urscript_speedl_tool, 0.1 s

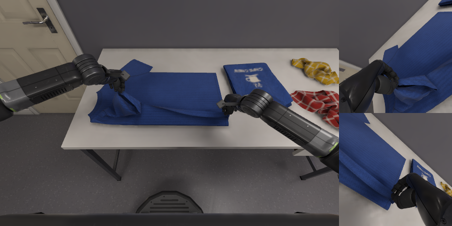R 257 577 412, 0 100 0, 0 0 100, 0, tips 17 45 121, 21 59 125, 4 58 125, -12 52 122, -28 54 109. L -212 501 475, 0 100 -1, -13 -1 -99, 0, tips 13 -48 121, 18 -58 126, 4 -56 125, -12 -51 122, -28 -53 109. Base. Head 0 54. Camera 1468, 0 81 58, 100 0 0

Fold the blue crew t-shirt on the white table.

speedl(in_tool([0.002, 0.041, 0.035, 0.00, 0.00, 0.00]), a=5) # right
rq_move(255) # right
set_thumb([0.000, 0.000, 0.000]) # right
set_index([0.000, 0.000, 0.000]) # right
set_middle([0.000, 0.000, 0.000]) # right
set_ring([0.000, 0.000, 0.000]) # right
set_little([0.000, 0.000, 0.000]) # right
speedl(in_tool([-0.018, -0.116, 0.087, -0.03, 0.00, 0.22]), a=5) # left
rq_move(255) # left
set_thumb([0.000, 0.000, 0.000]) # left
set_index([0.000, 0.000, 0.000]) # left
set_middle([0.000, 0.000, 0.000]) # left
set_ring([0.000, 0.000, 0.000]) # left
set_little([0.000, 0.000, 0.000]) # left
set_base([0.000, 0.000, 0.00])
set_head([0.00, 0.00])
